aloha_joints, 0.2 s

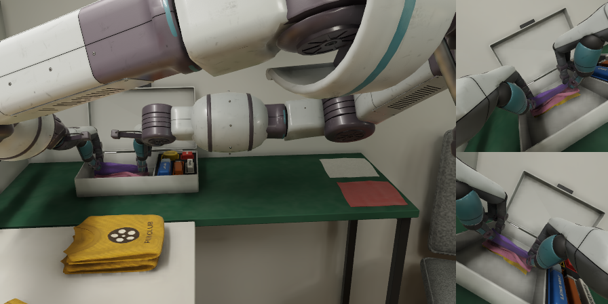R joints 71 1 -76 73 -5 -77 91, 819 208 53, 35 5 -93, 91 -26 33, 0, tips 21 47 154, 25 67 156, 9 55 85. L joints 80 53 -83 71 125 -20 -44, 858 327 54, 21 -29 -93, -83 45 -33, 0, tips 22 -60 151, 23 -80 154, 9 -56 79. Torso joints 516. Base. Camera -345 500 519, 84 -41 -35, -44 -90 -1
[1.389, 0.917, -1.453, 1.247, 2.185, -0.346, -0.773, 0.00, 0.022, -0.060, 0.151, 0.023, -0.080, 0.154, 0.009, -0.056, 0.079, 1.235, 0.023, -1.324, 1.268, -0.084, -1.346, 1.595, 0.00, 0.021, 0.047, 0.154, 0.025, 0.067, 0.156, 0.009, 0.055, 0.085, 0.516, 0.000, 0.000, 0.000]

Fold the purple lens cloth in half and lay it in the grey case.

[1.373, 0.929, -1.444, 1.260, 2.193, -0.339, -0.789, 0.00, 0.022, -0.062, 0.151, 0.023, -0.077, 0.153, 0.009, -0.055, 0.079, 1.227, 0.020, -1.331, 1.276, -0.095, -1.354, 1.605, 0.00, 0.021, 0.055, 0.152, 0.026, 0.058, 0.153, 0.009, 0.055, 0.085, 0.516, 0.000, 0.000, 0.000]
